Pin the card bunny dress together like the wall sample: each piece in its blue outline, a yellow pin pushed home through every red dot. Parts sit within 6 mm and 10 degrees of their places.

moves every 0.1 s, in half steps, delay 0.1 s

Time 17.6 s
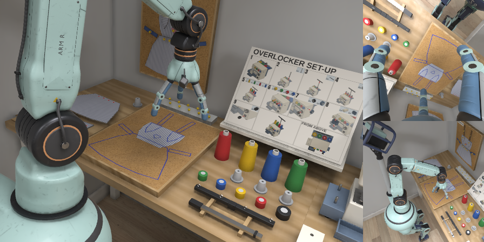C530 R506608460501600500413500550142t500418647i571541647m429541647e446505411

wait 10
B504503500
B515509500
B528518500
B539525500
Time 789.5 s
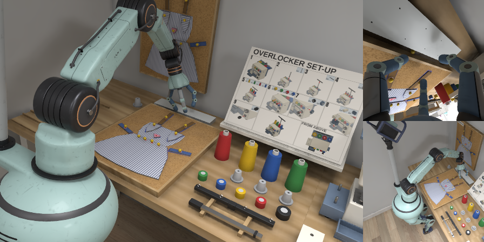C530 R514659561535591478579459455071t500456646i538522646m462522646e466555506

hold
R498500499500500500500
hold
hold
hold
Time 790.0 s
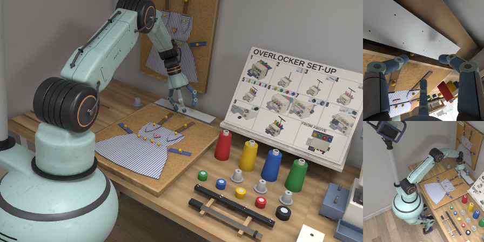C530 R514659562536591478578458453071t500456646i538522646m462522646e466556506

R502504501
R504508501
R504510501
R502510501
R500510500
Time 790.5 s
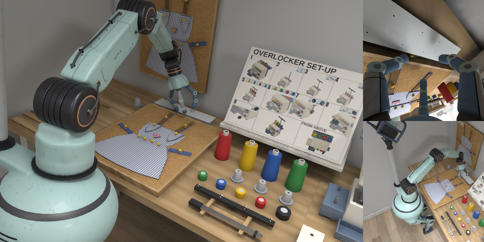C530 R515661562536591478578458453071t500456646i538522646m462522646e466557507

R500508500
R500508500
R500510500
R500510500
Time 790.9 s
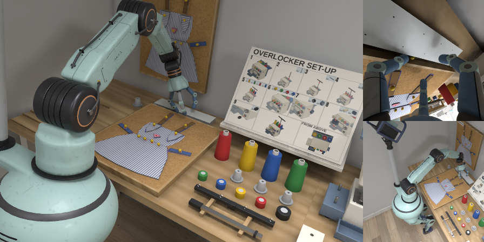C530 R515663562536591478578458453071t500456646i538522646m462522646e467558507

R500508500
R500508500
R500506500
R500506500
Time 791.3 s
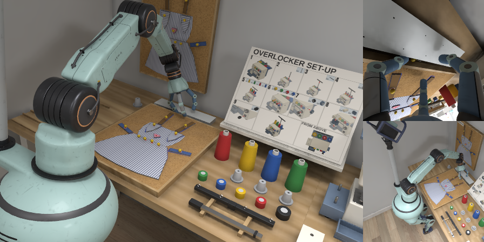C530 R515665562536591478578458453071t500456646i538522646m462522646e467559508

R500506500
hold
hold
hold
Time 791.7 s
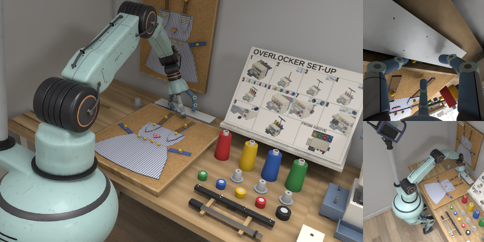C530 R515665562536591478578458453071t500456646i538522646m462522646e467560508

R506500495
R513500493
R517500491
R517500488
R521500486
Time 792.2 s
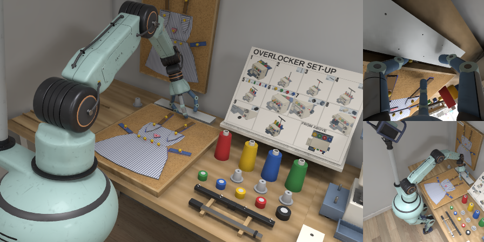C530 R517665560536591478578458453071t500456646i538522646m462522646e469559507

R525500484
R529500482
R532500482
R531500483
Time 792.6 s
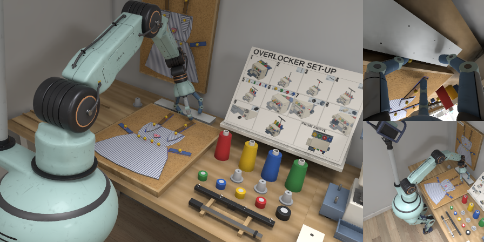C530 R523665557536591478578458453071t500456646i538522646m462522646e472558505

R529500482
R530500480
R529500482
R529500482
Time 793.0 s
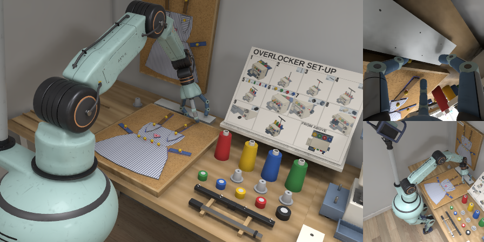C530 R530665553536591478578458453071t500456646i538522646m462522646e475558503

R529500482
R529500482
R529500482
R528500484
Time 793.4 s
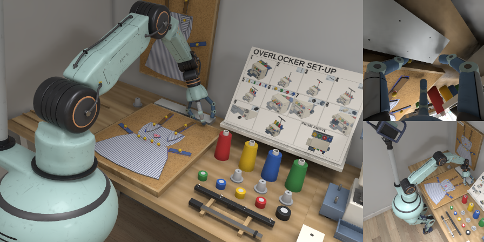C530 R536665549536591478578458453071t500456646i538522646m462522646e478558501

R525500487
R516500492
R505500496
hold
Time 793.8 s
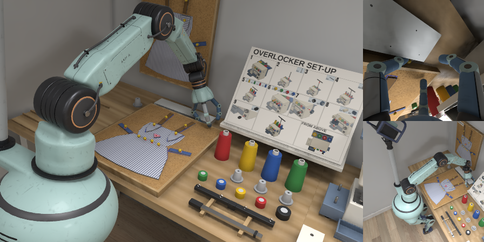C530 R541665546536591478578458453071t500456646i538522646m462522646e480558500

hold
hold
R506500495
R514500488
R517500485
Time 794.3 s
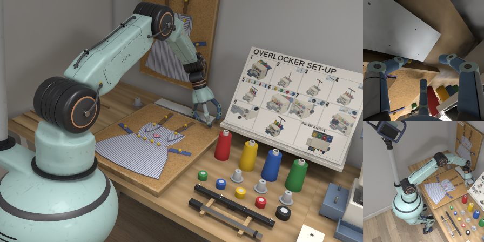C530 R542665546536591478578458453071t500456646i538522646m462522646e481558500

R518500486
R520500487
R520500487
R520500487
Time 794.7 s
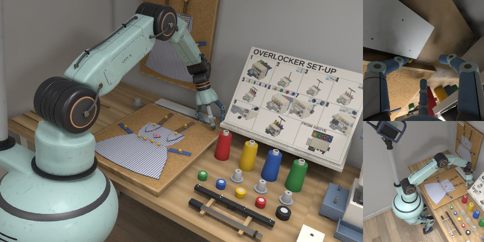C530 R546665542536591478578458453071t500456646i538522646m462522646e483558498

R519500489
R510500493
hold
hold
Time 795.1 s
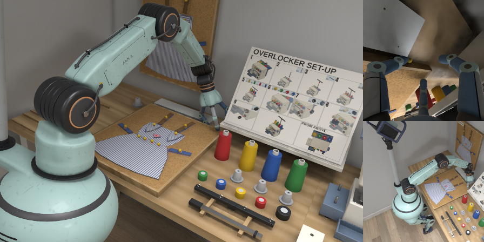C530 R549665540536591478578458453071t500456646i538522646m462522646e484558497

hold
R499494502
R496488502t500505500i496497500m504498500
R495486504495502494500t500503500
R496486502491502488500t500504500
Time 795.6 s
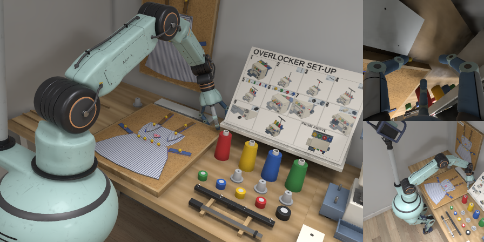C530 R548664541537590478577457453068t500459646i537521646m464521646e483557498

R505492496495500491500t500503500i496498500m504498500
R512496491t500507499i492496498m508495498
R512500491t500501500i500500501m500499500
R506504495t500499500m498501500
